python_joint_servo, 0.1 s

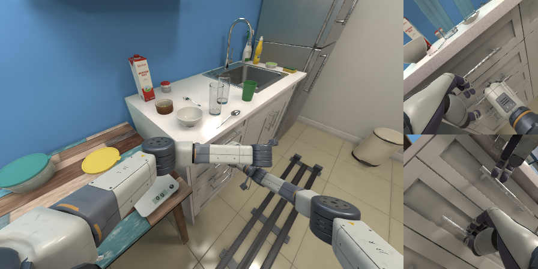R joints 54 14 -97 38 -144 -41 -148, 681 3 35, 43 62 -65, 36 55 76, 1, tips 16 37 124, 22 53 125, 4 54 123, -12 56 120, -27 54 108. L joints 70 0 -88 78 26 -108 118, 594 -33 166, 19 5 -98, -70 -69 -18, 35, tips 15 -22 124, 24 -72 125, 6 -72 126, -10 -40 66, -21 -39 59. Torso joints 595. Base. Head 12 41. Camera 132 17 693, 74 16 -66, 21 -98 0
right.servo_j([0.947, 0.253, -1.690, 0.662, -2.516, -0.713, -2.576])
right.gripper.move(0.001)
right.move_thumb(0.016, 0.037, 0.124)
right.move_index(0.022, 0.053, 0.125)
right.move_middle(0.004, 0.054, 0.123)
right.move_ring(-0.012, 0.056, 0.120)
right.move_little(-0.027, 0.054, 0.108)
left.servo_j([1.219, -0.003, -1.539, 1.360, 0.459, -1.877, 2.059])
left.gripper.move(0.035)
left.move_thumb(0.015, -0.022, 0.124)
left.move_index(0.024, -0.072, 0.125)
left.move_middle(0.006, -0.072, 0.126)
left.move_ring(-0.010, -0.040, 0.066)
left.move_little(-0.021, -0.039, 0.059)
torso.move(0.595)
base.move(0.000, 0.000, 0.000)
head.move(0.209, 0.715)

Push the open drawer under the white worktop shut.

right.servo_j([0.948, 0.253, -1.693, 0.661, -2.515, -0.713, -2.569])
right.gripper.move(0.014)
right.move_thumb(0.016, 0.030, 0.124)
right.move_index(0.023, 0.063, 0.125)
right.move_middle(0.004, 0.063, 0.124)
right.move_ring(-0.012, 0.065, 0.120)
right.move_little(-0.028, 0.065, 0.109)
left.gripper.move(0.036)
left.move_thumb(0.015, -0.021, 0.124)
left.move_middle(0.006, -0.073, 0.126)
left.move_little(-0.022, -0.039, 0.058)
